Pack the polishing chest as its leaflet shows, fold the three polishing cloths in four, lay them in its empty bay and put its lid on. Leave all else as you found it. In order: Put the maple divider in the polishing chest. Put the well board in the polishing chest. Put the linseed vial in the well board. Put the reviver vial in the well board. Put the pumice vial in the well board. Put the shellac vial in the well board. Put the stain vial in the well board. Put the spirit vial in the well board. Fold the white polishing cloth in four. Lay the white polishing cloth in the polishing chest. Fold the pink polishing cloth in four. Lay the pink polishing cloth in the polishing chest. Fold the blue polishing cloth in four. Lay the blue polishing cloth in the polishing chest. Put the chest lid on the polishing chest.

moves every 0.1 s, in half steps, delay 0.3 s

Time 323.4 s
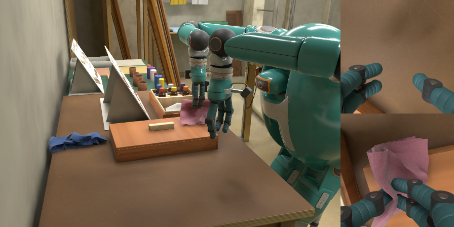C520 R522598535500600499517499401000t500488644i512501645m488500647e519540611 L531588452500600500447500415036t500527645i512474647m488474646e592533408

R488508556500496500500
R486508556500498500500
R486508554
R486508554
R486508554
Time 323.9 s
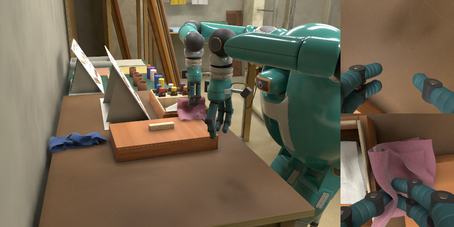C520 R519601549500600500523500403000t500488644i512501645m488500647e523541625 L531588452500600500447500415036t500527645i512474647m488474646e592533408

R486512554
R488516554
R488520552
R486520550
R486522550
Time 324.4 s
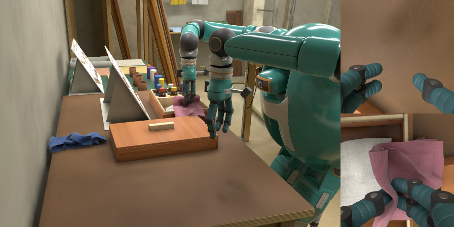C520 R515604565500600500523500403000t500488644i512501645m488500647e530541638 L531588452500600500447500415036t500527645i512474647m488474646e592533408

R486524552e527494533
R488524550
R491518540
R493512528
R496506514
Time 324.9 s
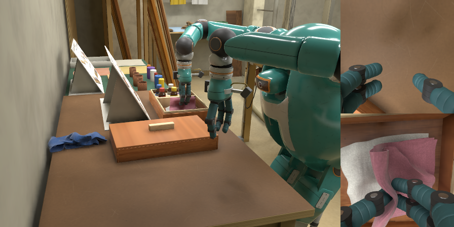C520 R511610577500600500523500403000t500488644i512501645m488500647e537541648 L531588452500600500447500415036t500527645i512474647m488474646e592533408

hold
hold
hold
R500506502
R500512504
R500514504
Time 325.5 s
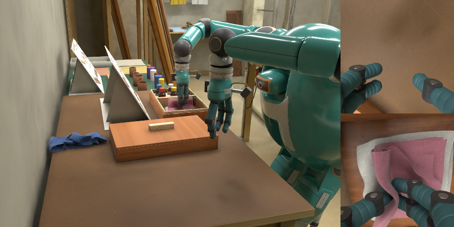C520 R510612582500600500523500403000t500488644i512501645m488500647e539541650 L531588452500600500447500415036t500527645i512474647m488474646e592533408

R498512504
R498508502
hold
hold
hold
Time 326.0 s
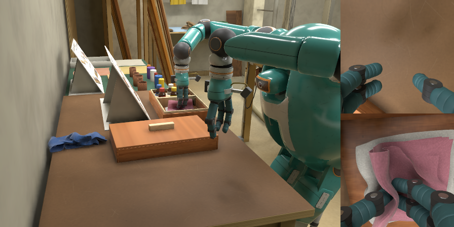C520 R510615583500600500523500403000t500488644i512501645m488500647e540542651 L531588452500600500447500415036t500527645i512474647m488474646e592533408

R500500502t500522488i500483491
R500502504t500513493i500493495m500491494
R500502504t500496499i500513500m500512499
R500500504t500483501i500520501m500525500
R500500504t500480502i500527501m500524500
R498500504t500484502i500520502m500522501
R498500506t500494501m500511501
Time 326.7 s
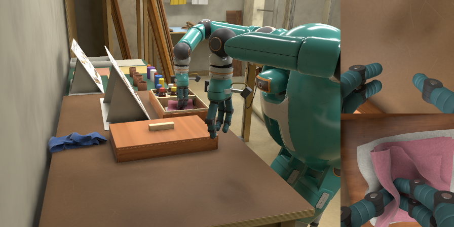C520 R510615584500600500522500403008t500485643i512510645m488509646e540542651 L531588452500600500447500415036t500527645i512474647m488474646e592533408

Rm500505500
R500498504i500501500
R500498504
R498496506
R498496506
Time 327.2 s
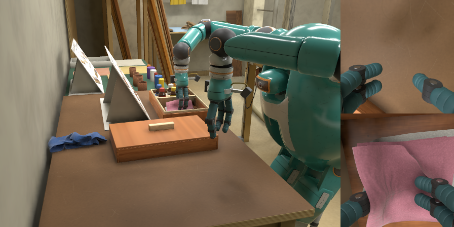C520 R509615585500600500523500403042t500470646i512529647m488529646e541541652 L531588452500600500447500415036t500527645i512474647m488474646e592533408

R498492506
R498490508
R498486510
R498482512
R495478516
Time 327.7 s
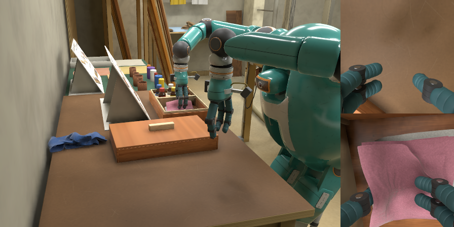C520 R509613587500600500523500403042t500470646i512529647m488529646e542540653 L531588452500600500447500415036t500527645i512474647m488474646e592533408

R495476518
R495472516
R496468514
R496464510
R498460508
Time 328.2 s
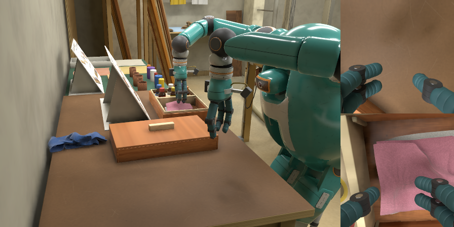C520 R508607591500600500523500403042t500470646i512529647m488529646e545537655 L531588452500600500447500415036t500527645i512474647m488474646e592533408

R498454510
R498450510
R498452512
R496458514
R498474510
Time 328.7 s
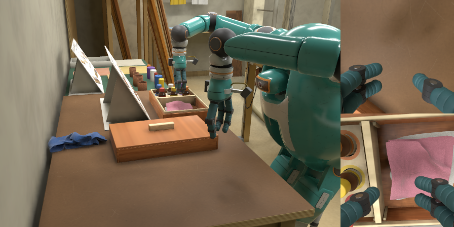C520 R507594594500600500523500403042t500470646i512529647m488529646e548533657 L531588452500600500447500415036t500527645i512474647m488474646e592533408

hold
hold
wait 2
R500500496t500503500i500497500m500497500 L498500496500508500500
R500498490t500504499i500497499m500498500 L494500492500516500500
R503496484t500503500i500497500m500498500 L491502486500526500500
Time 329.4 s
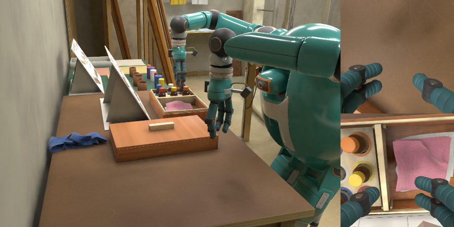C520 R507590596500600500523500403042t500470646i512529647m488529646e550531657 L531588452500600500447500415036t500527645i512474647m488474646e592533408

R505496480t500505499i500496499m500497500 L487504482500534500500
R505498478t500500501i500499500m500499500 L487504482500536500500
R505498476500502500500t500499500e488494490 L487502482500536500500
R505496476 L487502482498536500500
R505494478 L487504480498536500500
